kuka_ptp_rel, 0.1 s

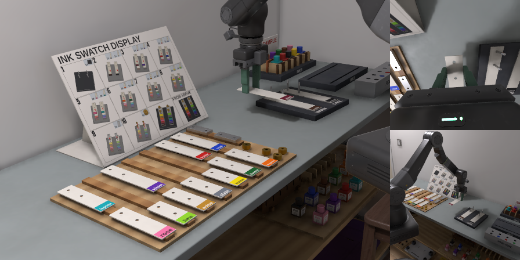R joints -14 53 76 1 51 -5, 622 71 93, 0 1 -100, 32 -95 -1, 39. Torso joints 466. Base. Camera -626 911 566, 82 -43 -37, -48 -88 -4

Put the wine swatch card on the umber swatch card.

PTP_REL {A1 2.26, A2 0.55, A3 -1.13, A4 -0.21, A5 0.53, A6 -1.93}
GRIP(28.8)
